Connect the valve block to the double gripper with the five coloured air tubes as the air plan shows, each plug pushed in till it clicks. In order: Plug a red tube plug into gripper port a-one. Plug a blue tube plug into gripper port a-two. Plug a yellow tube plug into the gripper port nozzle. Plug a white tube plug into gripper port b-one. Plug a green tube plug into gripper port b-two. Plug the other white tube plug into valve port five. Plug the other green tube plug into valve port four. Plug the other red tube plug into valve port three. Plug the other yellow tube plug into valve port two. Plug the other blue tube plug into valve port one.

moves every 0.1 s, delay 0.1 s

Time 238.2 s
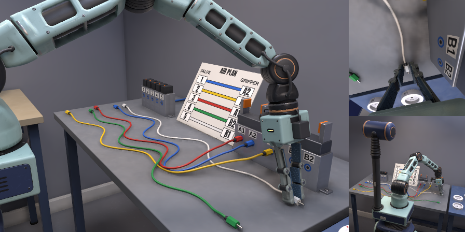C518 R566598414514597478585500553017e480487435

hold
hold
hold
hold
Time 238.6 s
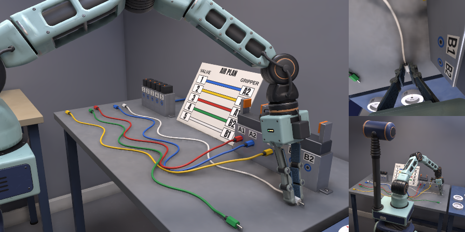C518 R566598414514597478585500553016e480487435

R500495500
R500488500500499500500
R499479501500496500500
R498473502500492500500
R497475504500487501500
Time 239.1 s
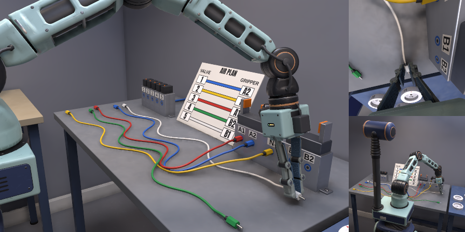C518 R565592414515596479582499557016e477481434

R497479505500483501500
R497483506500482501500
R497484506500482500500
R497487506501482500500
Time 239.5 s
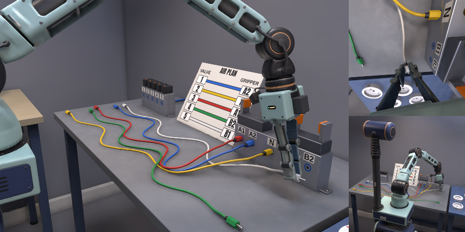C518 R564583417519597483566500575016e473473430

R496489506501482500500
R496492506500482500500
R496495507500481500500
R496497507500481500500
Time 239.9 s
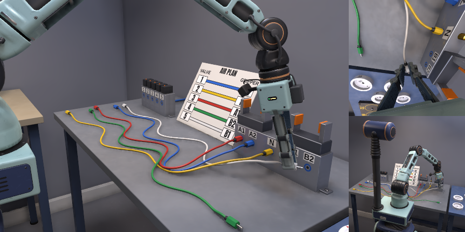C518 R562579419524597489543500590016e470467426

R496497507501482500500
R495498507501482501500
R496499507500482501500
R496501507500482500500
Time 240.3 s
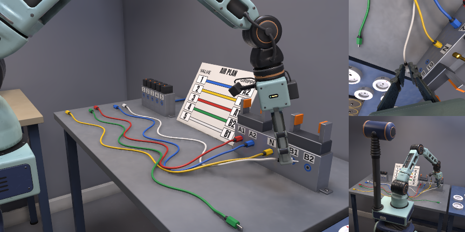C518 R561578422525597496516500599016e468464420

R496501507500482500500
R496501506501481500500
R498503507501482500500
R499505507501482500500
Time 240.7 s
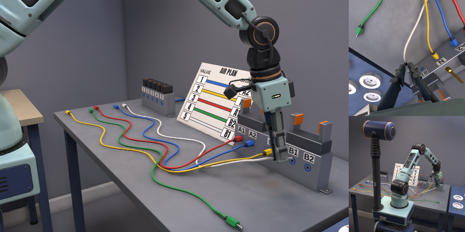C518 R559578425526597503488500599016e469462415

R500507507500482500500
R501508507500482500500
R503509507500482500500
R506511508501484500500
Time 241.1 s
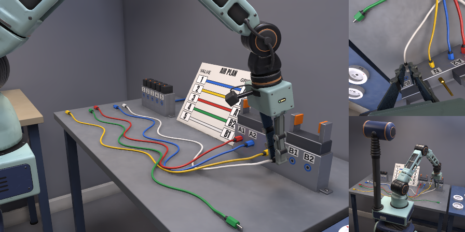C518 R560582428524597510462500593016e472465410

R508512509501487500500
R509510508500492500500
R508507506
R505504504500499499500
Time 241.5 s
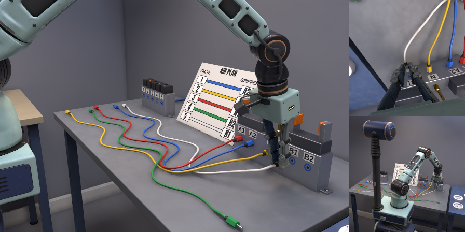C518 R563586432521597514448500585016e477470408

hold
hold
hold
R502499501
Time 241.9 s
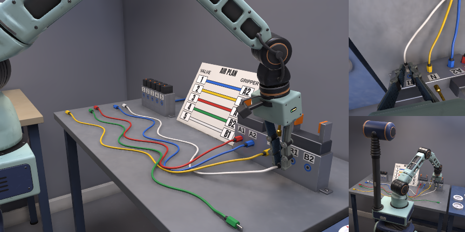C518 R564587432522597514447500585016e477470408

R504498503
R505499503
R506500503
R506501504
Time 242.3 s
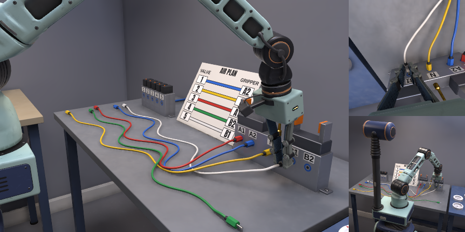C518 R566586433522597514447500585016e478472409

R507500505
R505500503500499500500
hold
hold
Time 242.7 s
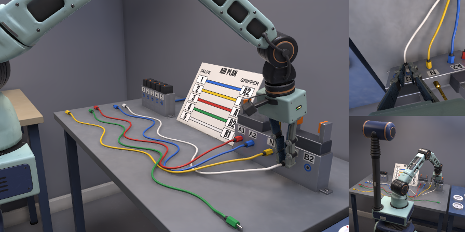C518 R567586435521597514446500584016e479473410

R505500503
R508500505
R510500506
R510500506
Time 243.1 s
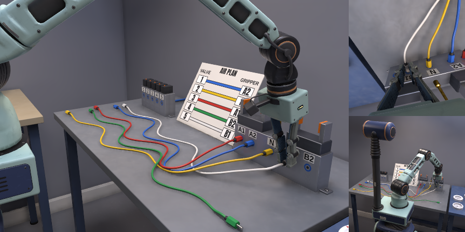C518 R568586435521597514446500584016e480475410

R511500507
R510500506
R509500505
R508500505
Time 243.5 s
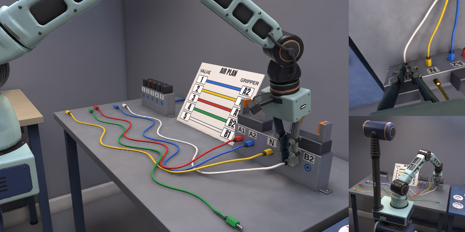C518 R569586436520597513446499584016e481476411

R503500501
R498500498
R497500498
R497499498
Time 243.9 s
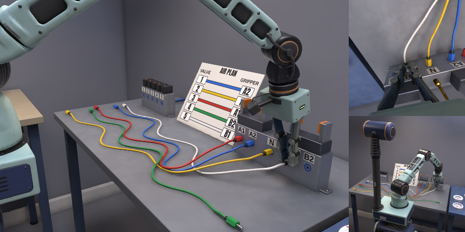C518 R569587436522597514446500584016e480474410

hold
hold
R499499500500500500500
hold
hold
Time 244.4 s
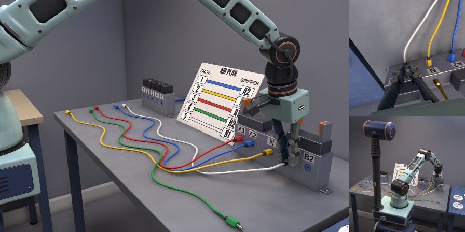C518 R569587436522596514446500584016e480474410

hold
R500500500
hold
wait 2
R500500500500500500514
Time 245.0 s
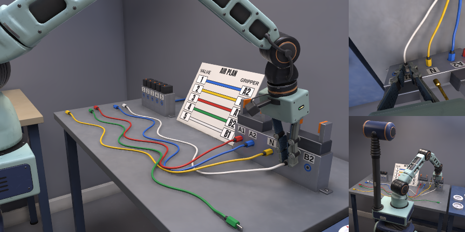C518 R569587436522596514446500584016e480474410

hold
hold
hold
hold
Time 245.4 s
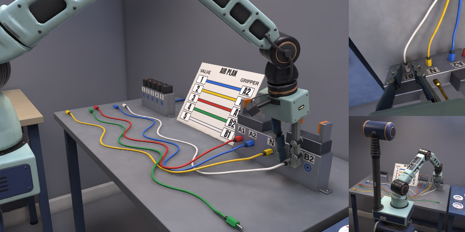C518 R569587436522596514446500584030e480474410

hold
R498495498
R495489496500501501500
R493482494500504501500
R491479491500508500500
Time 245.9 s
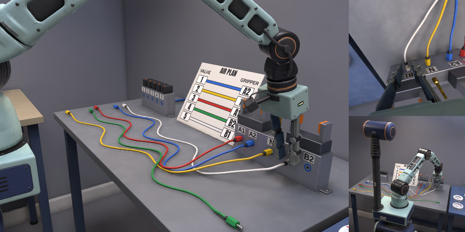C518 R567582434522597514449500586030e477471410

R488482487500513500500
R485487485500516500500
R484491483499518501500
R484493482499518501500
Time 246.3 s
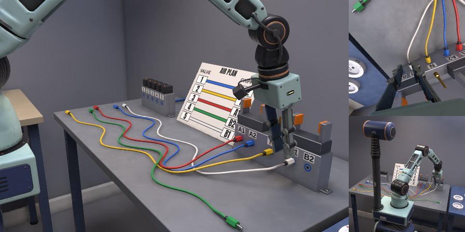C518 R561576428525597508469500595030e470463411

R483496482500518500500
R482498481500518500500
R482499481499518501500
R481500481499518501500
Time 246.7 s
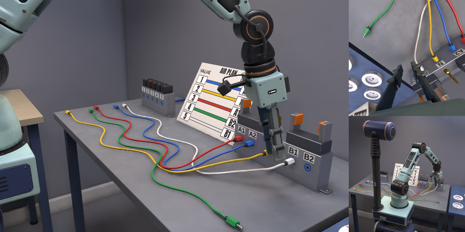C518 R553575420526597502496500600030e463457414

R481500481499518500500
R481500480500518500500
R482500481500518501500
R481501481499518501500
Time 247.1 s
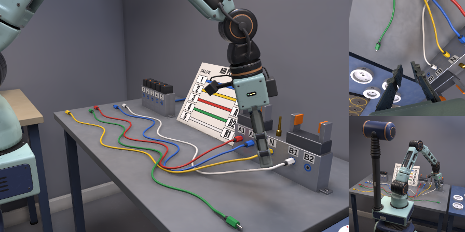C518 R545575412526597495523499597030e458454416

R481501480499518501500
R481501480500518500500
R481501480500518500500
R481501481499518501500
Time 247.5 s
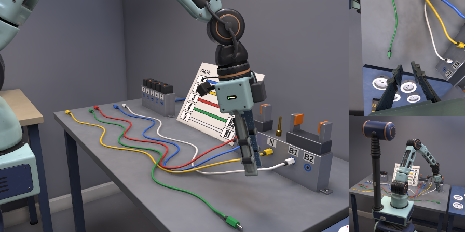C518 R537575403523597488549499587030e453451418

R482502482499517501500
R483505482499517501500
R485510484500517500500
R488517487500515500500
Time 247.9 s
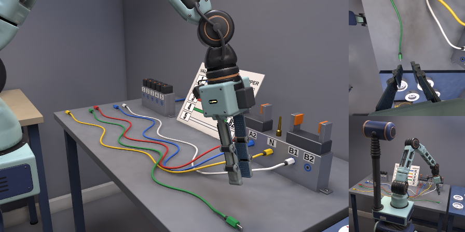C518 R529577396519597483569499572030e452451421

R492524492499512500500
R496528496499510501500
R498524499500506501500
R500516499500503500500
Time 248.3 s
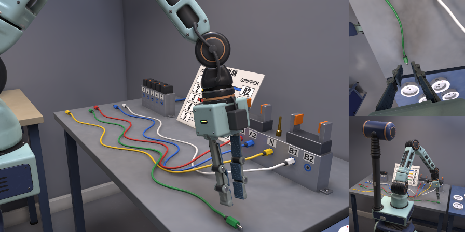C518 R527588394515597480579501561030e458456425

hold
R500501501
hold
hold
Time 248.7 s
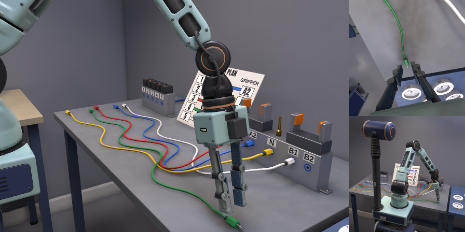C518 R527590394515597479580500560030e459457425

R500504500
R499509500
R499515500
R499518500
R500516500
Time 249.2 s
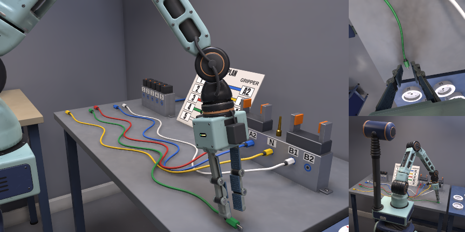C518 R527594394515597479580500560030e463460426

R500511499
R500505500
hold
hold
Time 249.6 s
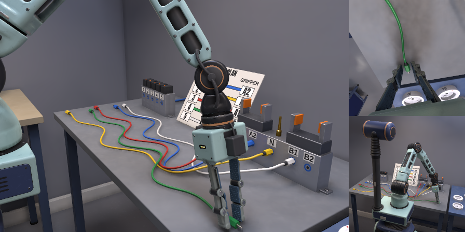C518 R527598394515597479580500560030e464462426

R500500500500500500470
hold
hold
hold
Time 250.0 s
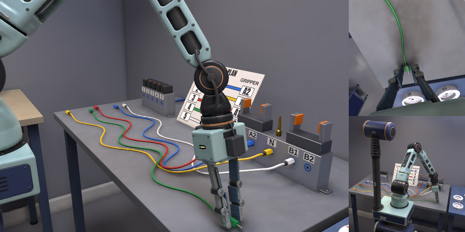C518 R526598394515597479580500560017e464462426

hold
hold
hold
hold
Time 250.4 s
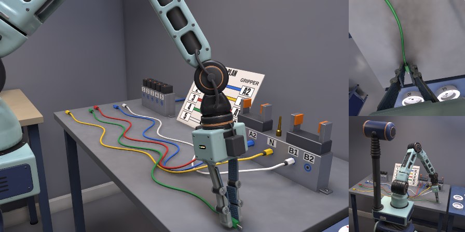C518 R526599394515597479580500560016e464462426

R500494500
R501487500500499500500
R505478503500495500500
R510473506500491500500
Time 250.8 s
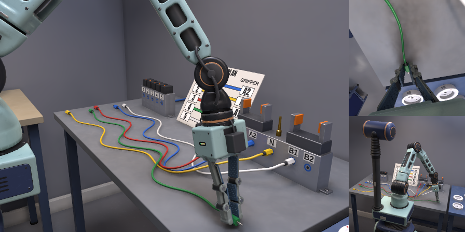C518 R527595394516597480579500561016e461459425

R514474510500486500500
R517478512500483500500
R519481513500482500500
R520484514501481500500
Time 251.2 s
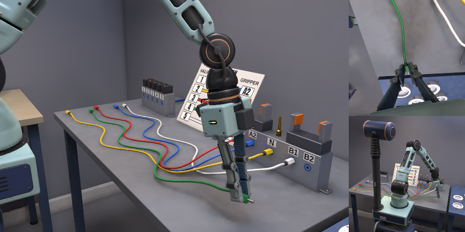C518 R533584398520597483564500577016e458455421

R521487514501481500500
R521491514500481500500
R522494515500481500500
R522496516501481500500
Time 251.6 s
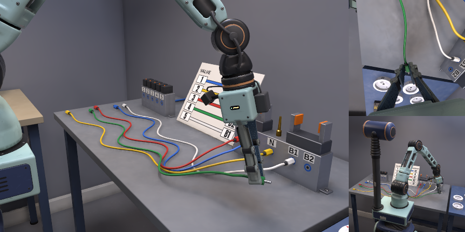C518 R542579404523597489539501592016e460455416

R523497516501481499500
R523498516501481499500
R523499516500481500500
R523500516500481500500
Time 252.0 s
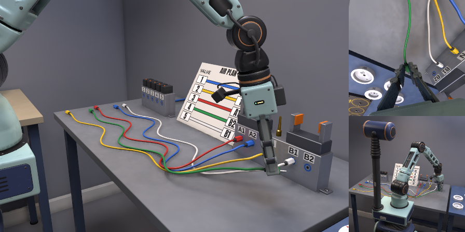C518 R552578411525597497512500599016e465459412

R521501515501481499500
R519502513501481499500
R516504511501481500500
R513507509501481500500
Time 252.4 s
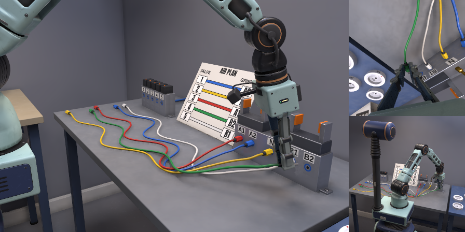C518 R561578417525597504483500599016e471464408

R509509507501481499500
R507510505500481499500
R508511506500483499500
R510512507500486500500
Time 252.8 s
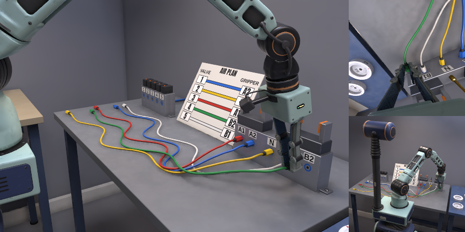C518 R565582420523597511456500590016e477469403

R510511507500492500500
R509508506501497500500
R505504505
R502501502500500499500
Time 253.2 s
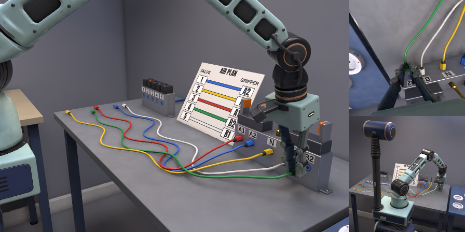C518 R570587423521597514447500585016e480474402

hold
hold
hold
hold
hold
